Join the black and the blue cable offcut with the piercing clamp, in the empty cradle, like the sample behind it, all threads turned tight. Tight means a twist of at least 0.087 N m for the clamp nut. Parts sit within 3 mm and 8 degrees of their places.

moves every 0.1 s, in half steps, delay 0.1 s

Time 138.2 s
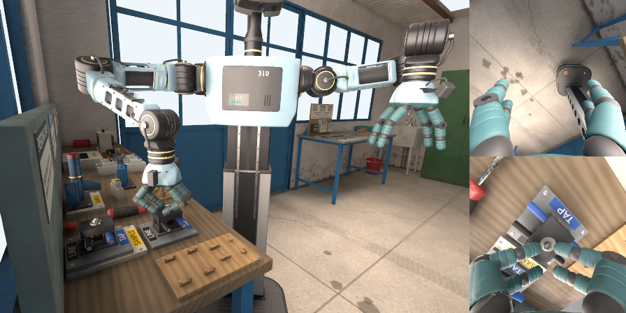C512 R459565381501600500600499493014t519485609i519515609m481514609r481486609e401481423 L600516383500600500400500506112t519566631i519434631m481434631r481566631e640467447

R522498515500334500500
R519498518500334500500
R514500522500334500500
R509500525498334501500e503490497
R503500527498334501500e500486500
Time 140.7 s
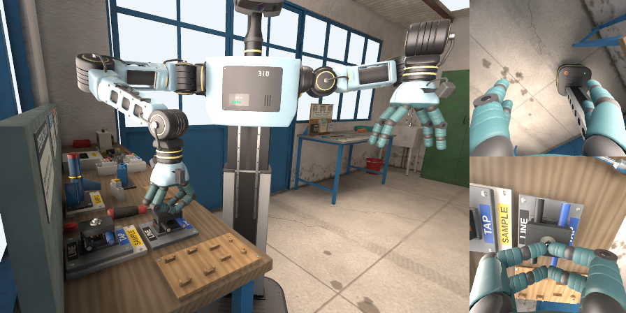C512 R462565382500600500578500562000t519492609i519508609m481506608r481494608e403480421 L600516383500600500400500506112t519566631i519434631m481434631r481566631e640467448

R473502499500666500500t500507495i500491493
R472502506500666500500i500490493m500492494r500508494
R473502512500666500500
R475502518500666500500t500508494i500489491m500491493r500509493e481506526
R479502522500666500500e485504522
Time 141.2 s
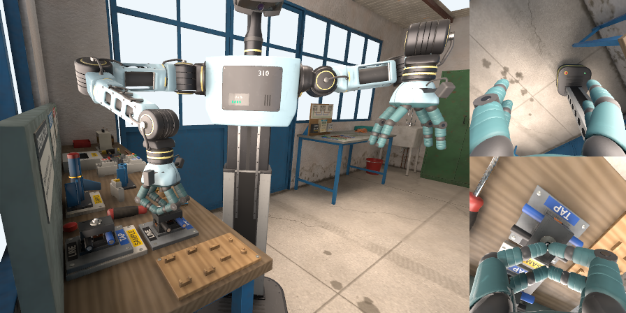C512 R457565381500600500590500456000t519492609i519508609m481505608r481494608e400482424 L599516383500600500400500506112t519566631i519434631m481434631r481566631e640467447

R484502524500666500500e485504522
R489502529500666500500t500509494i500487490m500490492r500510492e487506521
R496502530500666500500
R500502530500666500500t500509493i500486489m500489491r500511491
R507502530500666500500
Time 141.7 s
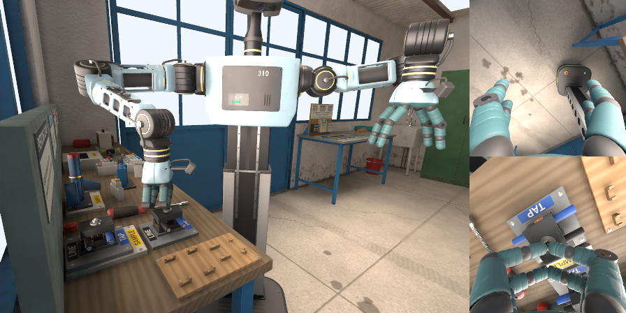C512 R454565385501600500500500400000t519492609i519508609m481505608r481495608e397483429 L599516383500600500400500506112t519566631i519434631m481434631r481566631e640467447

R512502527500666500500t500510492i500485488m500488490r500512490e500512504
R517502523500666500500i500485487m500487489r500512489e502510499
R521502519500662500500e506510493
R521502513500644500500t500511491i500484486m500487488r500513488
R517502510500620500500
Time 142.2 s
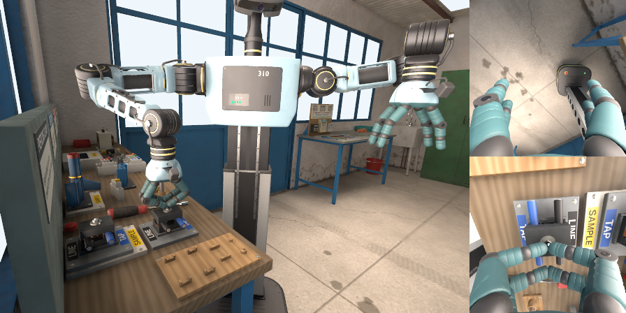C512 R457565390500600499410500456000t519492609i519508609m481505608r481495608e396485430 L600516383500600500400500506112t519566631i519434631m481434631r481566631e640467448

R514502507500590500500
R511502504502566499500
R506502504502542499500
hold
hold
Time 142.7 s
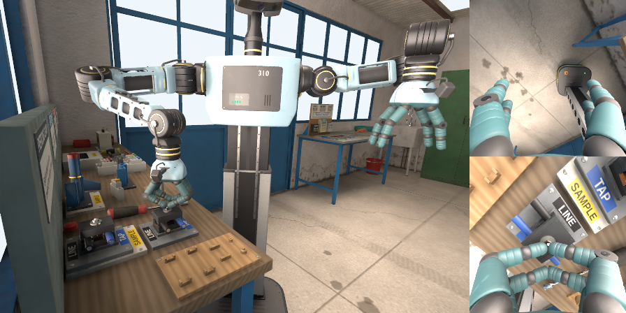C512 R459565390500600500400500507000t519492609i519508609m481505608r481495608e397487429 L600516383500600500400500506112t519566631i519434631m481434631r481566631e640467447

hold
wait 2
R499500503
hold
hold
Ri500483485r500514488
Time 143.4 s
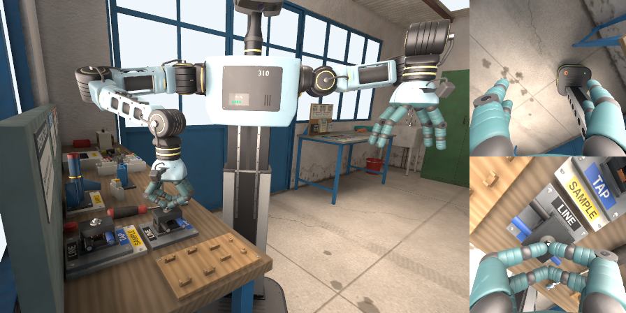C512 R459565390500600500400500510000t519492609i519508609m481505608r481495608e397487429 L600516383500600500400500506112t519566631i519434631m481434631r481566631e640467447

hold
R499500503
Rm500488488r500513488
Rr500512488
Rt500508494i500487490m500492492r500508492
Rt500503498i500496497m500500498r500500498
Rt500499500i500501500m500505500r500495500
Rt500496500i500504500m500507501r500493501
Rt500494500i500506500m500509501r500491501
Rt500485500i500517500m500518501r500482501
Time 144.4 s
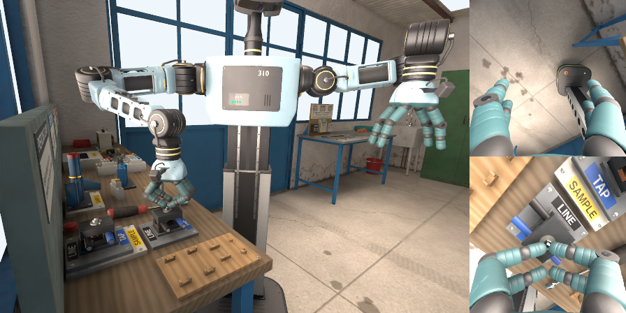C512 R459565390500600500400500510004t519490609i519510609m481510608r481490608e397487429 L600516383500600500400500506112t519566631i519434631m481434631r481566631e640467447

Rt500484502i500516502m500518503r500482503
Rm500513503r500487503
Rt500494502
hold
Rr500498501
Rm500501500
R500500504r500499500
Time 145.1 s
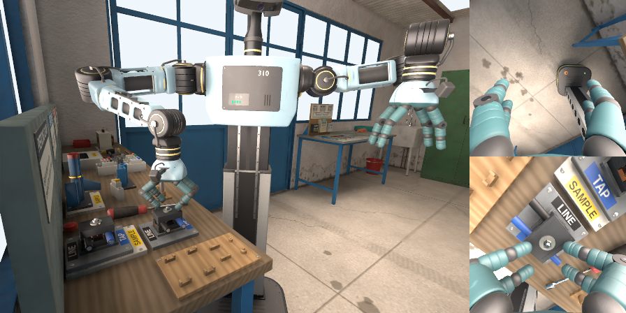C512 R459565390500600500400500510038t519472612i519527611m481527611r481472612e397487429 L600516383500600500400500506112t519566631i519434631m481434631r481566631e640467447

hold
hold
R499500503
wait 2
R499484503
R501464502
R504436505
R508414509
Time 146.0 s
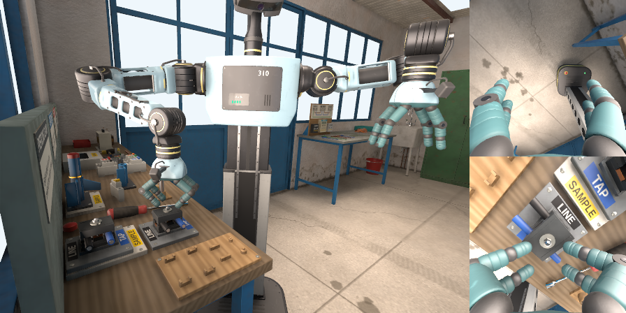C512 R460563390500600500400500510038t519472612i519527611m481527611r481473612e397486430 L600516383500600500400500506112t519566631i519434631m481434631r481566631e640467447

R521400519
R534398527
R543410534500500500500
R544426535
R537446530e516476476
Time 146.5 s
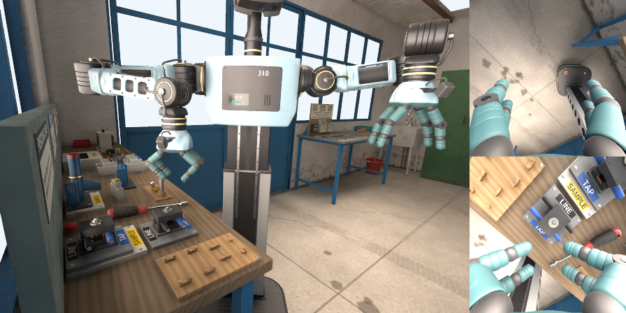C512 R464545393500600499401500510038t519472612i519527611m481527611r481473612e397481430 L600516383500600500400500506112t519566631i519434631m481434631r481566631e640467447

R527462523e512480482
R517478514
R508488509
hold
hold
